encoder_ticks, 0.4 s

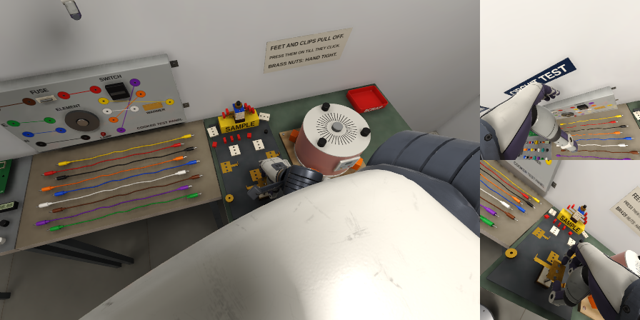R joints -36 38 -13 134 -7 -64 60, 300 -267 867, -1 7 -100, 95 -31 -3, 23, tips 17 21 107, 17 72 107, 6 45 62, -10 42 56, -22 42 51. L joints 99 7 -69 76 59 -98 61, 624 -36 1322, 0 0 -100, -100 0 0, 96, tips 15 12 123, 21 -106 124, 4 -106 125, -13 -107 122, -28 -104 102. Torso joints 826. Base. Head -34 60. Camera 105 -38 1520, 41 -28 -87, -56 -83 0
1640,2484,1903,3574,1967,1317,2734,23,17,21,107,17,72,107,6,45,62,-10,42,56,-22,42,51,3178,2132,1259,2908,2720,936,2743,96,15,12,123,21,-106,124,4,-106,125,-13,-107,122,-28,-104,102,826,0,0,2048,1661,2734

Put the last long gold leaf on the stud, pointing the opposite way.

1642,2476,1898,3553,1959,1335,2736,8,16,36,102,19,58,102,6,45,62,-11,42,56,-21,41,52,3178,2131,1259,2908,2720,936,2743,96,15,12,123,21,-106,124,4,-106,125,-13,-107,122,-28,-104,102,826,0,0,2048,1659,2733
